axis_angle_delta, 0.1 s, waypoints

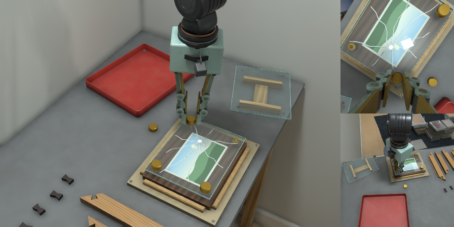R 785 -221 76, 0 0 -100, 90 44 0, 24. Camera 456 507 808, 35 -65 -68, -87 -49 2

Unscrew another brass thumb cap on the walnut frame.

position: 0.0 0.0 0.0; rotation: 0.00 0.02 1.00 11.7; gripper: 0.1
